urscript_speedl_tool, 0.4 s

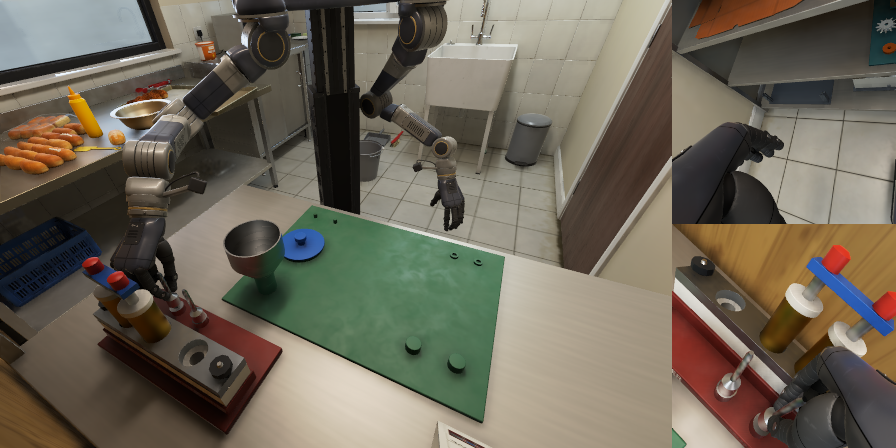R -334 425 358, 8 99 -9, -21 -7 -98, 0, tips 15 37 124, 16 56 125, 7 44 67, -10 42 59, -22 41 54. L 334 668 857, -5 98 20, -25 -21 95, 96, tips 15 12 123, 21 -106 124, 4 -106 125, -13 -107 122, -28 -104 102. Base. Camera 1321, -3 63 78, 100 6 0

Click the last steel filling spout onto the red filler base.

speedl(in_tool([0.002, 0.002, -0.014, 0.00, 0.00, 0.00]), a=5) # right
rq_move(255) # right
set_thumb([0.000, 0.000, 0.000]) # right
set_index([0.000, 0.000, 0.000]) # right
set_middle([0.000, 0.000, 0.000]) # right
set_ring([0.000, 0.000, 0.000]) # right
set_little([0.000, 0.000, 0.000]) # right
speedl(in_tool([0.000, 0.000, 0.000, 0.00, 0.00, 0.00]), a=5) # left
rq_move(0) # left
set_thumb([0.000, 0.000, 0.000]) # left
set_index([0.000, 0.000, 0.000]) # left
set_middle([0.000, 0.000, 0.000]) # left
set_ring([0.000, 0.000, 0.000]) # left
set_little([0.000, 0.000, 0.000]) # left
set_base([0.000, 0.000, 0.000])
